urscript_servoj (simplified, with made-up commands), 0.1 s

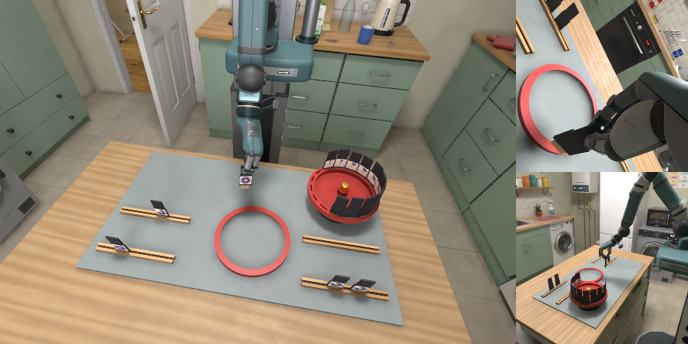R joints -5 31 134 -25 -18, 513 47 981, 9 -18 -98, 94 34 2, 0, tips 16 39 124, 21 54 125, 4 53 125. Torso joints 764. Base. Camera 1002 129 1479, -69 -7 -72, -15 99 5
servoj([-0.0938, 0.5415, 2.3394, -0.4342, -0.3202])
rq_move(255)
set_thumb([0.016, 0.039, 0.124])
set_index([0.021, 0.054, 0.125])
set_middle([0.004, 0.053, 0.125])
set_torso([0.764])
set_base([0.000, 0.000, 0.0000])

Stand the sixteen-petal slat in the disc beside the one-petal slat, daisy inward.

servoj([-0.2129, 0.4789, 2.4059, -0.4381, -0.3160])
set_thumb([0.016, 0.049, 0.120])
set_index([0.021, 0.049, 0.123])
set_middle([0.004, 0.049, 0.123])
set_base([0.000, 0.000, -0.0005])
